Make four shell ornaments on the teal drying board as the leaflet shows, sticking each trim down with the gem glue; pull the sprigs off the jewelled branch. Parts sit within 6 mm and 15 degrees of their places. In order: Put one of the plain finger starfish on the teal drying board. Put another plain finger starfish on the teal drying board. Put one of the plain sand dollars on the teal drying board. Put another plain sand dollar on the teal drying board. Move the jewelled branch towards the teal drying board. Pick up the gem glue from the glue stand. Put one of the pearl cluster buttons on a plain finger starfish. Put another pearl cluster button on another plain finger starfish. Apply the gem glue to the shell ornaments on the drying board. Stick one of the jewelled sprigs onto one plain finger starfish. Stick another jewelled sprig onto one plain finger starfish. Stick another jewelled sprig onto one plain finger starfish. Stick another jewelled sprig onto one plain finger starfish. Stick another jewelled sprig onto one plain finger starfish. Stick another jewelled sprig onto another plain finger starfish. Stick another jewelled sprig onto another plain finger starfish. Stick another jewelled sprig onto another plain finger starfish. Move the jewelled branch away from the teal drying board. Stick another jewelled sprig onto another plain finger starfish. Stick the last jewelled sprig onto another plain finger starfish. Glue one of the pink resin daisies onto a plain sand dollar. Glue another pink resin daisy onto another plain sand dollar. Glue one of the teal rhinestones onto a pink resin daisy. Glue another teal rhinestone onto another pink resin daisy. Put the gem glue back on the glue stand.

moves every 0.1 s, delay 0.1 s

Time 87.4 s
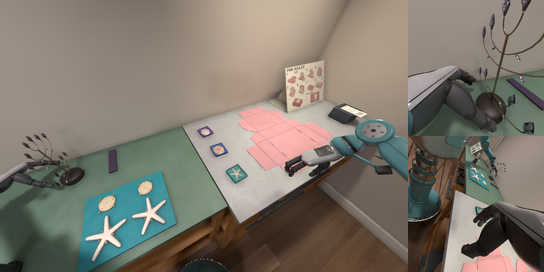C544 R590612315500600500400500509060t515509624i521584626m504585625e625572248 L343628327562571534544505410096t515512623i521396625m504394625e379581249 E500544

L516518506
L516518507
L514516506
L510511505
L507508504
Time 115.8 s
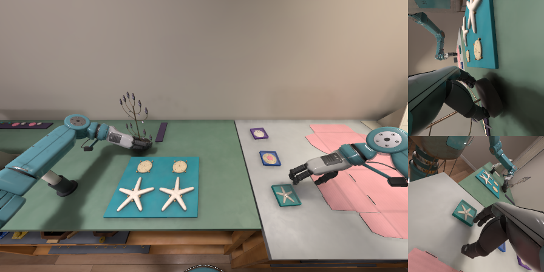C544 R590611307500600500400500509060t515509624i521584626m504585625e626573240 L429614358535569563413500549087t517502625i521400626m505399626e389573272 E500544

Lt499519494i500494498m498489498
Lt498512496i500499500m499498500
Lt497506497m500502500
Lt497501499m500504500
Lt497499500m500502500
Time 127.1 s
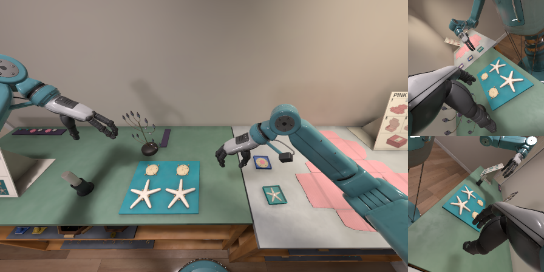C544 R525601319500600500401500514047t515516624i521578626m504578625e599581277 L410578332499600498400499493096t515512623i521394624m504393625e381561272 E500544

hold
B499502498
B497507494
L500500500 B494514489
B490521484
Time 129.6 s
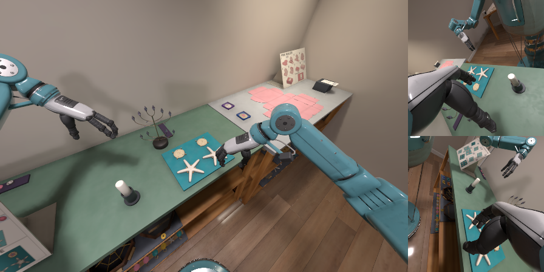C544 R525600319500600500401500514047t515516624i521578626m504578625e601581280 L410578332499600499400499493096t515512623i521394624m504393625e383561272 E500544

B488527479
B491521483
B493515488
B496508494
hold
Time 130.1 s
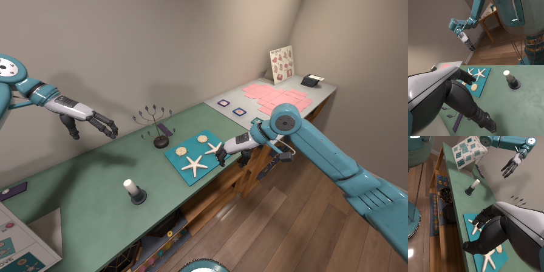C544 R525601319500600500401500514047t515516624i521578626m504578625e600581278 L410578332499600499400499493096t515512623i521394624m504393625e382561272 E500544

hold
B500501499
R500500500 B499503498
B498504497
B497505496
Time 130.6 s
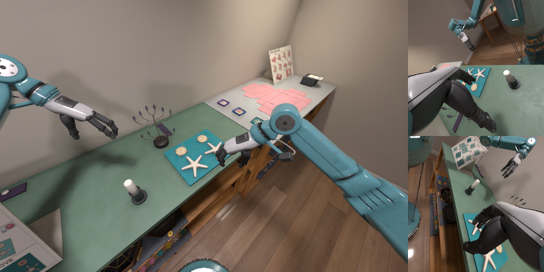C544 R525601319500600500401500514047t515516624i521578626m504578625e600581277 L410578332499600499400499493096t515512623i521394624m504393625e381561272 E500544

B497506496
B497506495
B497507495
B497507494
B497508494
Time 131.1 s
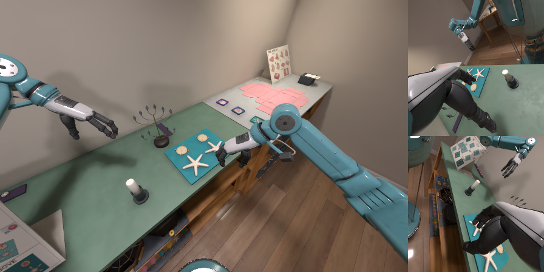C544 R525601319500600500401500514047t515516624i521578626m504578625e600581277 L410578332499600499400499493096t515512623i521394624m504393625e381561272 E500544

B496508494
B496509493
B496509493
B496509493
B496509493
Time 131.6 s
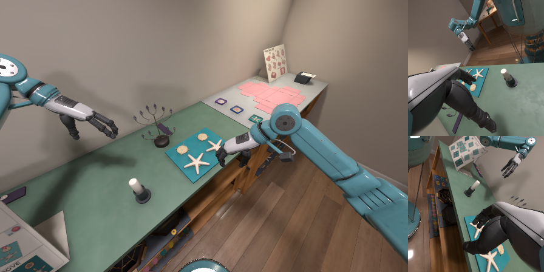C544 R525601319500600500401500514047t515516624i521578626m504578625e600581277 L410578332499600499400499493096t515512623i521394624m504393625e381561272 E500544

B496509492
B496510492
B496510493
B496509493
B496508493
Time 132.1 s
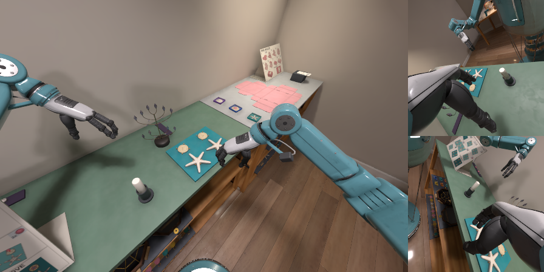C544 R525601319500600500401500514047t515516624i521578626m504578625e600581277 L410578332499600499400499493096t515512623i521394624m504393625e381561272 E500544

B496508494
B496508494
B496507494
B497506495
B498506496
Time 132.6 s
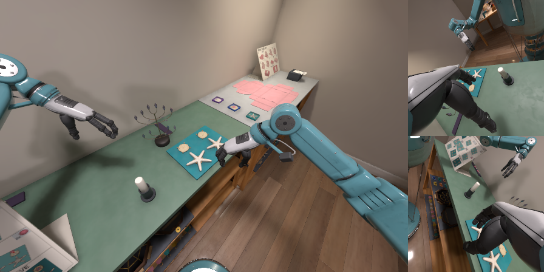C544 R525601319500600500401500514047t515516624i521578626m504578625e600581277 L410578332499600499400499493096t515512623i521394624m504393625e381561272 E500544

L500500500 B498506496
B498505496
B498503497
B499502498
B499502499
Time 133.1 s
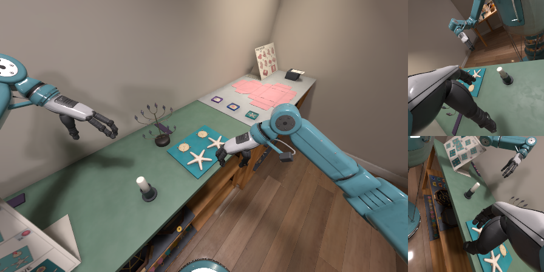C544 R525601319500600500401500514047t515516624i521578626m504578625e600581277 L410578332499600499400499493096t515512623i521394624m504393625e381561272 E500544

hold
hold
hold
B500500499
B500501499
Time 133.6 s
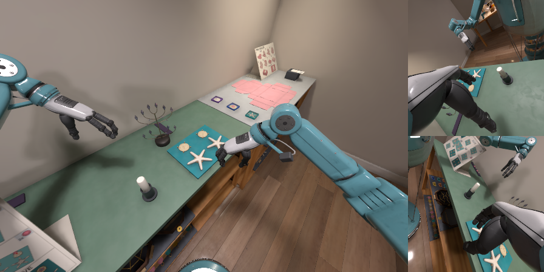C544 R525601319500600500401500514047t515516624i521578626m504578625e599581277 L410578332499600499400499493096t515512623i521394624m504393625e381561272 E500544

B499502499
B499502499
B499502498
B499502498
B499502498
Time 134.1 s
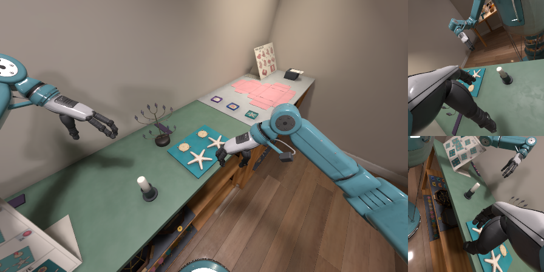C544 R525601319500600500401500514047t515516624i521578626m504578625e600581277 L410578332499600499400499493096t515512623i521394624m504393625e381561272 E500544

B499503498
B498503498
B498503497
B499504497
B499504497
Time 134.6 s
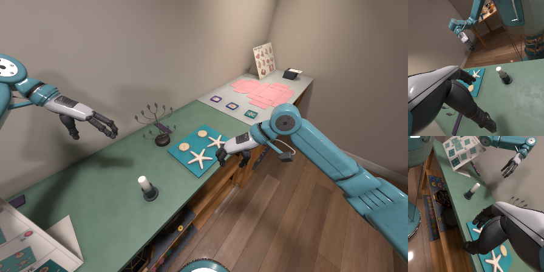C544 R525601319500600500401500514047t515516624i521578626m504578625e600581277 L410578332499600499400499493096t515512623i521394624m504393625e381561272 E500544

B498504497
B498504497
B498504497
B498504496
B498505496
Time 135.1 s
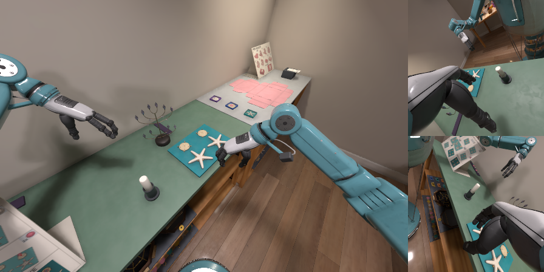C544 R525601319500600500401500514047t515516624i521578626m504578625e600581277 L410578332499600499400499493096t515512623i521394624m504393625e381561272 E500544

B498505497
B498505497
B498505496
B497504496
B497504496
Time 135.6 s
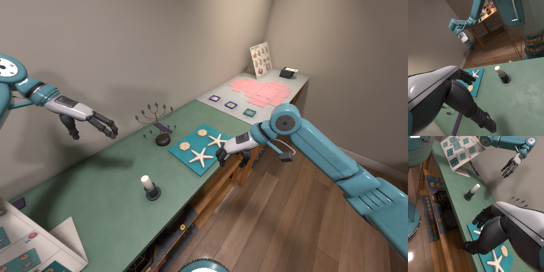C544 R525601319500600500401500514047t515516624i521578626m504578625e600581277 L410578332499600499400499493096t515512623i521394624m504393625e381561272 E500544

B498505496
B498505496
B498505497
R500500500 B498505497
B498504496
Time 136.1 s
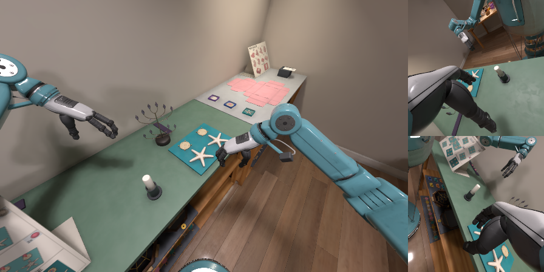C544 R525601319500600500401500514047t515516624i521578626m504578625e600581277 L410578332499600499400499493096t515512623i521394624m504393625e381561272 E500544

B498504496
B498504497
B498504497
B498504497
B498504497
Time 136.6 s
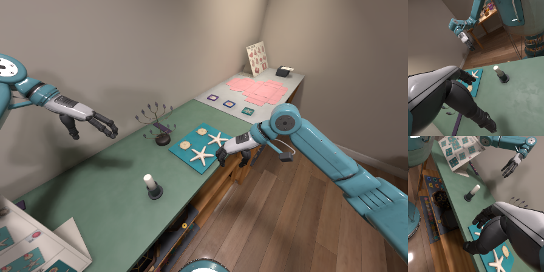C544 R525601319500600500401500514047t515516624i521578626m504578625e599581277 L410578332499600499400499493096t515512623i521394624m504393625e381561272 E500544

B499504497
B499503498
B499503498
B499503498
B499503498
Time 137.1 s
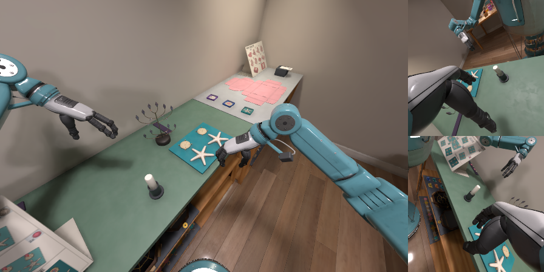C544 R525601319500600500401500514047t515516624i521578626m504578625e599581277 L410578332499600499400499493096t515512623i521394624m504393625e381561272 E500544

B499502498
B499501498
B499501499
B499501499
hold
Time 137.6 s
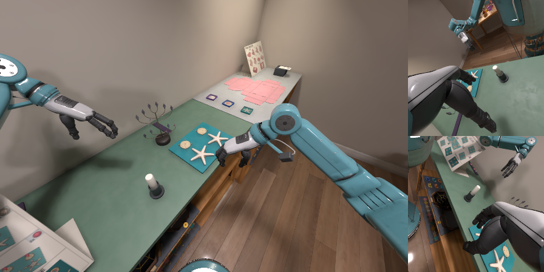C544 R525601319500600500401500514047t515516624i521578626m504578625e599581277 L410578332499600499400499493096t515512623i521394624m504393625e381561272 E500544

B500501500
hold
B497506495
B492518486
B487530477
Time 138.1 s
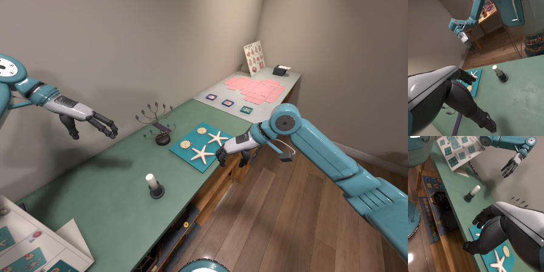C544 R525601319500600500401500514047t515516624i521578626m504578625e599581278 L410578332499600499400499493096t515512623i521394624m504393625e381561272 E500544

L496501499500500500500 B485534474
B488528479
B494514489
hold
hold
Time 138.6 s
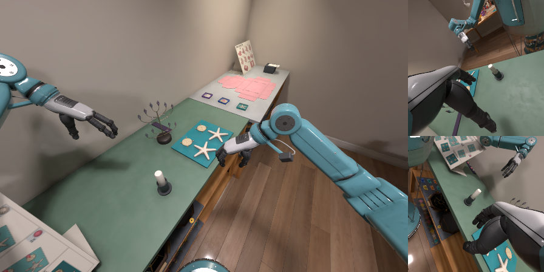C544 R525601319500600500401500514047t515516624i521578626m504578625e600581277 L410578332499600499400499493096t515512623i521394624m504393625e381561272 E500544

hold
hold
L500501501
hold
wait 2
R491500500 L499501501
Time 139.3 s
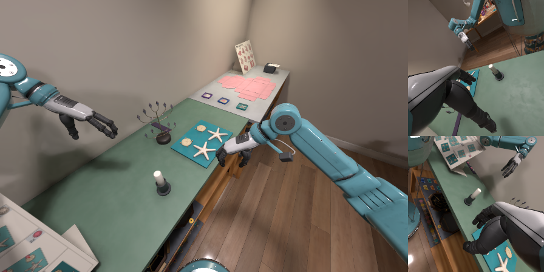C544 R525601319500600500401500514047t515516624i521578626m504578625e599581277 L410578332499600499400499493096t515512623i521394624m504393625e381561272 E500544

R482500500
R471500500
R463500499
R453499498
R445499497
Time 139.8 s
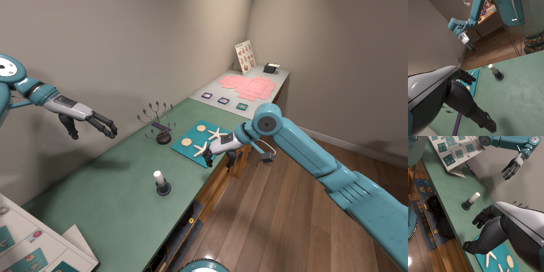C544 R511600318500600500401500514047t515516624i521578626m504578625e591582282 L409578332499600499400499493096t515512623i521394624m504393625e381561272 E500544

R441499497 L500501501
R440500497
R440499497
R441499497
R446500498
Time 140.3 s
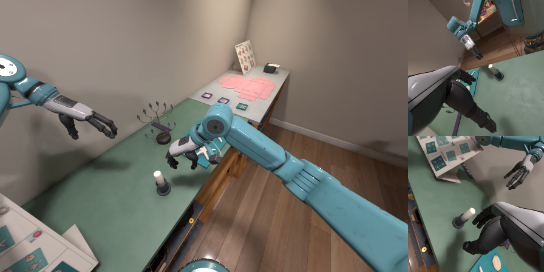C544 R480600317501600500401501514047t515516624i521578626m504578625e566581291 L409578332499600499400499493096t515512623i521394624m504393625e381561272 E500544

R452500498e463488505
R460503498e474483507
R469506499e483482507
R482510501e493489504
R492512501e500496502
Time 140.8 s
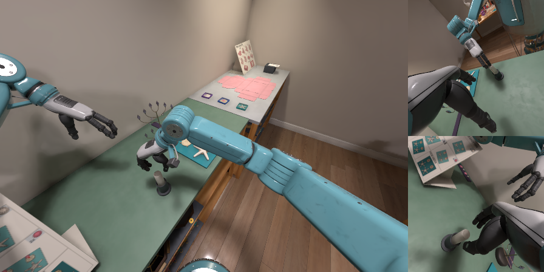C544 R458601316501600500401501514047t515516624i521578626m504578625e548574295 L409578332499600499400499493096t515512623i521394624m504393625e381561272 E500544

R498509501e503498502
R499505501e503497502
hold
R500501501
hold
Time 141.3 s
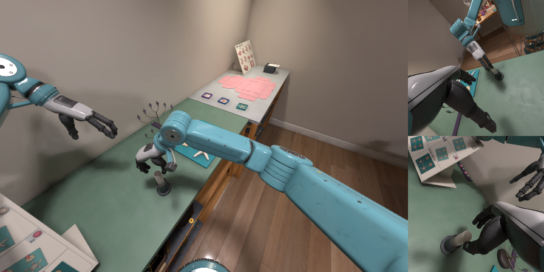C544 R457605316500600500401500514047t515516624i521578626m504578625e548572296 L409578332499600499400499493096t515512623i521394624m504393625e381561272 E500544

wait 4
R499501502
hold
hold
hold
R500506500
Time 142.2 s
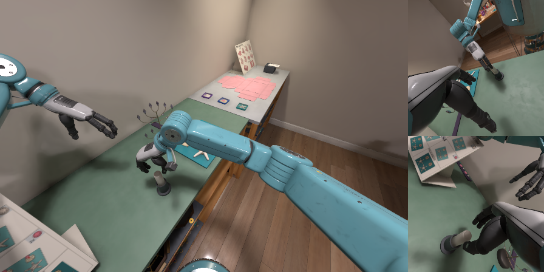C544 R457605316500600500401500514047t515516624i521578626m504578625e548572296 L409578332499600499400499493096t515512623i521394624m504393625e381561272 E500544

R501513499e504500501
R501520499e506499502
R501523500e506499502
R500523501e504499501
R500520501e502501499
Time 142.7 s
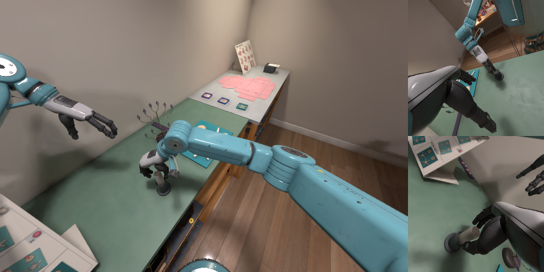C544 R458613315500600500401500514047t515516624i521578626m504578625e550572296 L409578332499600499400499493096t515512623i521394624m504393625e381561272 E500544

R500516501
R500512500
R499506500
R499502501
hold
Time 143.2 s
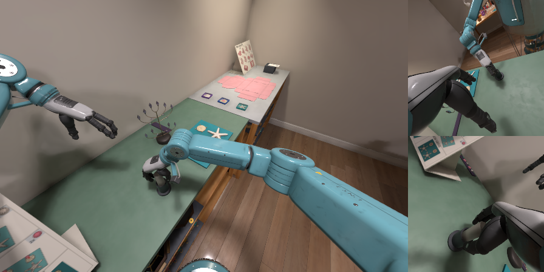C544 R458620316500600500401500514047t515516624i521578626m504578625e551573295 L409578332499600499400499493096t515512623i521394624m504393625e381561272 E500544

hold
Rt500503500i500496500m500497500
Rt500509500i500491500m500492500
Rt500512500i500487500m500488500
Rt500512500i500491500m500488500
Rt500504500i500493500m500495500
Ri500498500m500496500
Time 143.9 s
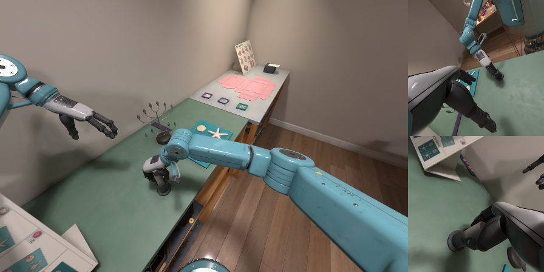C544 R458620316500600500401500514023t515527625i521566626m504565625e551573295 L409578332499600499400499493096t515512623i521394624m504393625e381561272 E500544

Rt500503499i500495499m500500499
Rt501508498i500494498m500499499
hold
Rt501509498i499493498m500498500
hold
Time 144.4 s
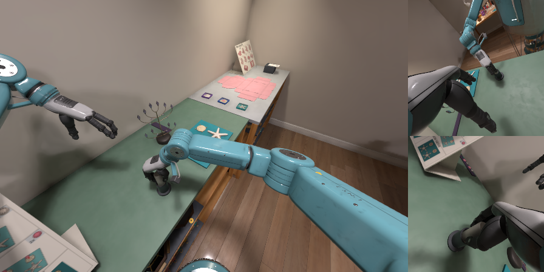C544 R458620316500600500401500514021t515528624i522564626m504564625e551573295 L409578332499600499400499493096t515512623i521394624m504393625e381561272 E500544

Rt501508498
hold
hold
Li499500500m500507501
Li497500500m500534495
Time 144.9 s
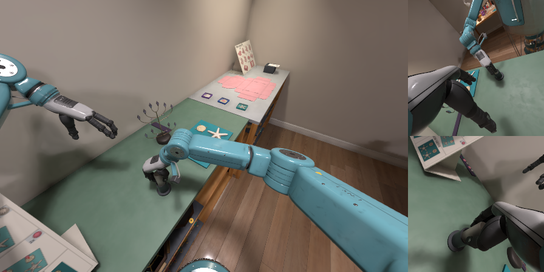C544 R458620316500600500401500514021t515528624i521564626m504563625e551573295 L409578332499600499400499493096t515512623i521394624m504395625e381561272 E500544

Li495500500m501556473
Lm502552456
Lm501528460
Li498498499m500509478
Lm501502490
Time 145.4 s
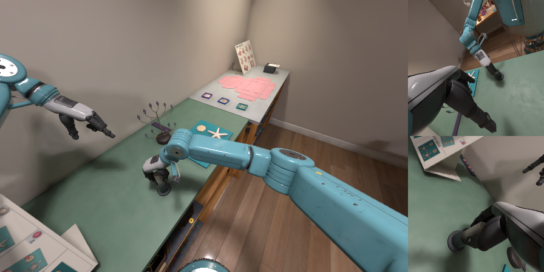C544 R458620316500600500401500514021t515528624i521564626m504563625e551573295 L409578332499600499400499493071t515512623i516396624m506455582e381561272 E500544

Lm500501494
R500499500 L500500500t500498501i499504501
R500493500 L500498495t500492501i499509501e495498494
R499486501 L500495489t500488501i500512500e489492488
R499477500 L499491482t500487501i500508499e485488482
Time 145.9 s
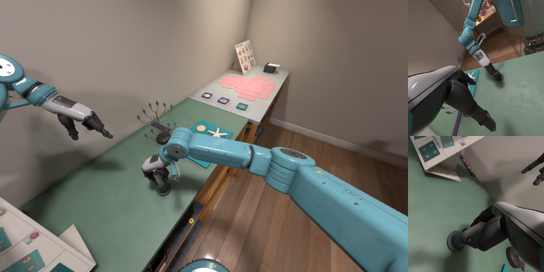C544 R458618315500600500401500514021t515528624i521564626m504563625e551573295 L410577330499600498400499493063t515508624i515405627m506457574e380560271 E500544

R500470499 L500489478e484487479
R501469500 L501489477i500506490e486490479
R500472501 L500490479t500499497i501511482
R499478500 L500492484t500495494i501510484
R500484499e500487505 L500494488t500491486i501509491
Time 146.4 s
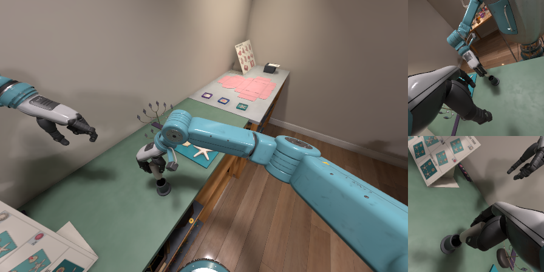C544 R458603315500600500401500514021t515528624i521564626m504563625e551566298 L410572319499600499400499493042t515496624i516421613m506457574e372555261 E500544

R500491500e501489504 L500497494t501489484i501509498
Rm500498499 Lt501490487i501504499
Lt501490494i501504500
L500500500t499499500i500503499
Lt500495499i501509497m501500498
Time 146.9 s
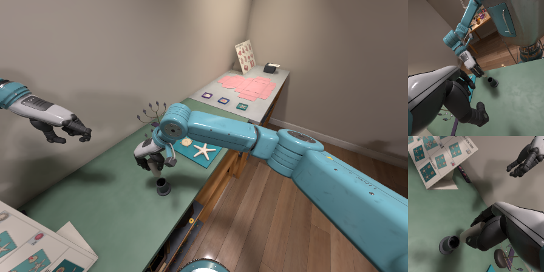C544 R458600315500600500401500514021t515528624i521564626m504563625e551562299 L410571317499600499400499493022t517480607i517429608m506457574e371554259 E500544

Lt500498499i500501500m501500500
Lt501496499i500498501
R501500499 Lm500500501
hold
R500500500
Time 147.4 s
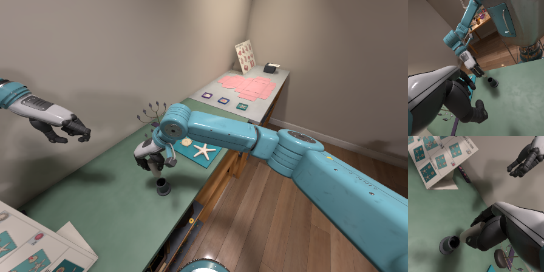C544 R458600315500600500401500514021t515528624i521564626m504563625e551562299 L410570317499600499400499493018t517476607i517431608m507457574e371554259 E500544

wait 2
R500497500 L500498500
R500490500e497500495 L500491499e503497501
R500482499e495496490 L500482499e505492502
R500476499501500500500e494490489 L500475499e507487504
R500474499e494487490 L500474499e507485505
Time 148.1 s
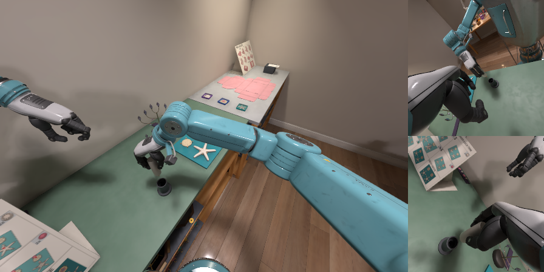C544 R458598316500600500401500514021t515528624i521564626m504563625e550565299 L410570318499600499400499493018t517476607i517430608m507457574e372555260 E500544

R500478500e495486491 L500478500500500500500e506485503
R500480501e495485491 L500479501e506485503
R500480500e495486491 L500480501e506484503
R500484500e495488490 L500485501e505485501
Re496495491 L500493501e504492500
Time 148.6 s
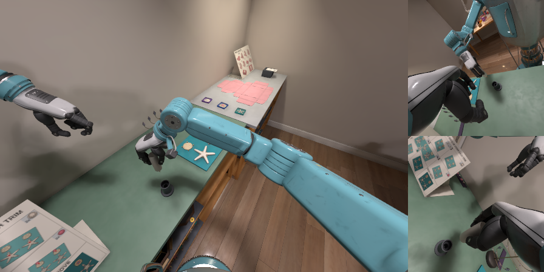C544 R458598321500600501401500514021t515528624i521564626m504563625e547569297 L410569322499600499400499493018t517476607i517430608m507457574e376558267 E500544

R500499501499500500500 Le503499501
L500501500
hold
hold
R500499499 L499504501497494501500e496496495
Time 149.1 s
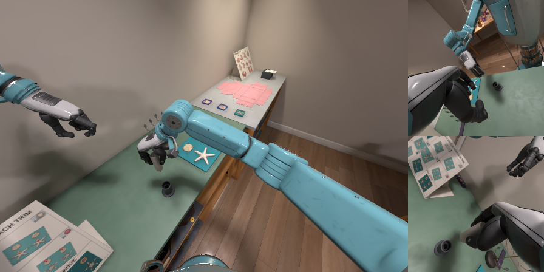C544 R458600322500600500401500514021t515528624i521564626m504563625e546571297 L410571323499600499400499493018t517476607i517430608m507457574e377561268 E500544

L497512502494488502500e493495490
L495521501492481502500e491498485
L495527500490476502500
L495532498489473503500
L496535496489471503500
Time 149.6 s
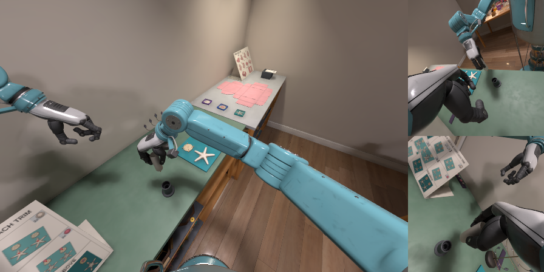C544 R458600321500600500401500514021t515528624i521564626m504563625e546571297 L408579323498599486406493467018t517476607i517430608m507457574e374560262 E500544

L496537494489470503500
L496537493490470503500
L495537492490471503500e494501478
L494538491490471503500
L492538490491470503500
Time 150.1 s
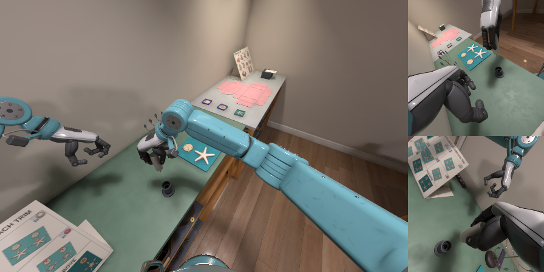C544 R458600322500600500401500514021t515528624i521564626m504563625e546571297 L405601319506594465441475423018t517476607i517430608m507457574e369561249 E500544

L490538489491470504500
L487536490492470504500
R501500501 L485535490492469504500
R504503505500503500500e505498502 L482534490493469505500
R509506511500506500500e512495505 L479533490493470505500
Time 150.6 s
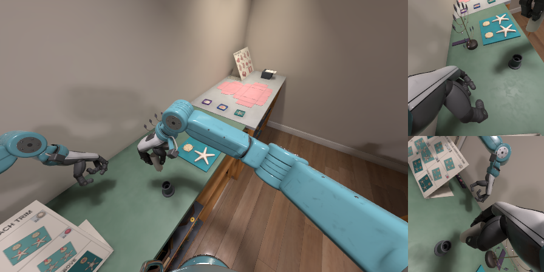C544 R458600322500600500401500514021t515528624i521564626m504563625e547572297 L400619313520589458488460409018t517476607i517430608m507457574e367559242 E500544

R515510518500510500500e519492507 L476530490494470506500
R520513524500514500500e520495505 L473528490495469506500
R523515528500517500500e519501501 L468526490496469507500
R524516530500518500500t501507498i500493498m500497498 L464524490496470508500
R525517531500518500500 L461521490497470508500
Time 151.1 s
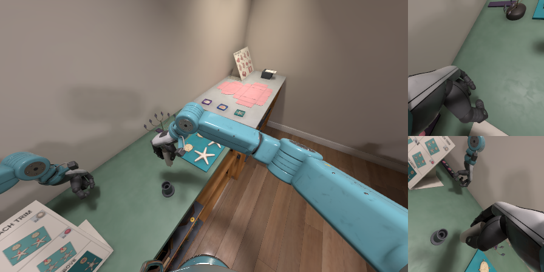C544 R467606332500600500406500534021t515528624i521564626m504563625e555570299 L387635308534587465542452423018t517476607i517430608m507457574e366557239 E500544

R525518531501518500500 L459519489497470509500
R525518530501518500500 L455516487498470510500
R526517531500518500500 L453513486499470511500
R525517531500518500500 L450510485499471513500
R525518531501518500500 L448508483500471514500
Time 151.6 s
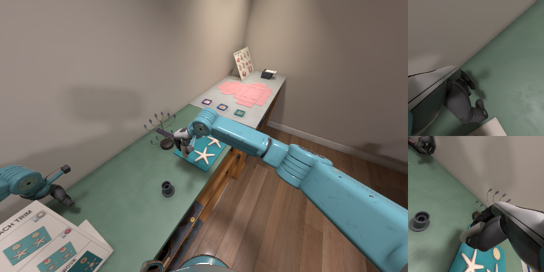C544 R480615349500600500423500564020t515527624i521564626m504562624e561573297 L364645303534592481583461461018t517476607i517430608m507457574e366556237 E500544

R525517531501518500500t501508499m500499500 L447505480501472515500
R525517530500518500500 L448502478501473515500
R524517529500518500500 L452500476502475515500
R522518527501517499500 L457501475502478515500
R518519522501513499500 L466504477502483513500
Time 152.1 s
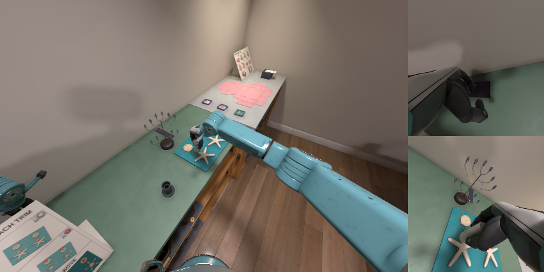C544 R494625365499600500449500586021t515527625i521564626m504562624e561575296 L335647293515599496599486509018t517476607i517430608m507457574e366557236 E500544

R512518515501510500500 L477509482502488510500
R507516508 L488512490501494506500
R502513503 L496513496500498503500
R500508501500500500500 L500510499
R500504500 L500505500
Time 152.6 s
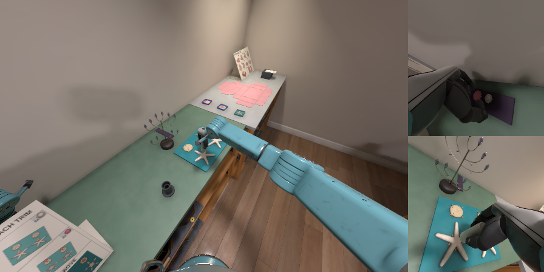C544 R500634372500600500462500593021t515527625i521564626m504562624e557577295 L323652285500600500596500528018t517476607i517430608m507457574e367562235 E500544

R500501500 L500502500
hold
hold
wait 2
L500501501
L500503501
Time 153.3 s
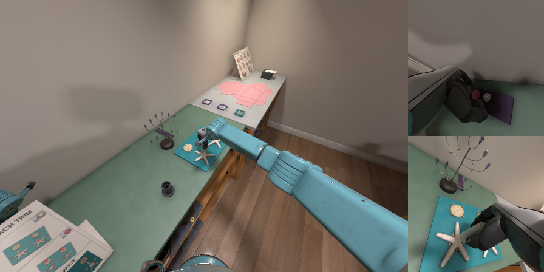C544 R500635372500600500462500593021t515527625i521564626m504562624e557577295 L323654285500600500596500528018t517476607i517430608m507457574e367563235 E500544

L501505502
L501505502
L500505502
L500505502
L500505502
